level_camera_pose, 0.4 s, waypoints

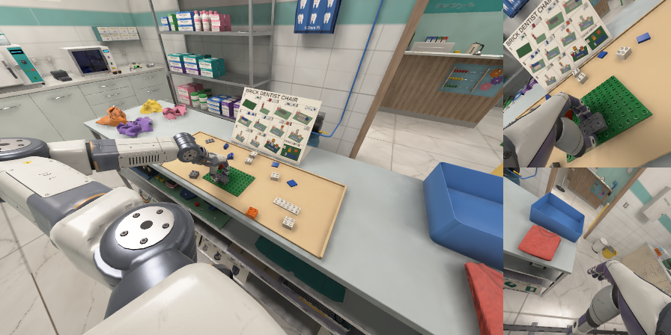R 537 208 -280, 0 100 0, 78 0 62, 96, tips 15 -12 123, 21 106 124, 4 106 125, -13 107 122, -28 104 102. L -130 480 529, 2 100 0, -55 1 -84, 29, tips 14 -26 124, 24 -69 125, 7 -70 125, -10 -43 56, -22 -42 51. Base. Head 52 39. Camera 515, 0 63 78, 100 0 0
R634552180500600500578500562096t500500500i500500500m500500500r500500500l500500500 L467620382502600500445501416029t500500500i500500500m500500500r500500500l500500500 B500500500 E500500

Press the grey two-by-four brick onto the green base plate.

L467619382501600499445500416045t501509500i500492500m500492500r500502506l500502505
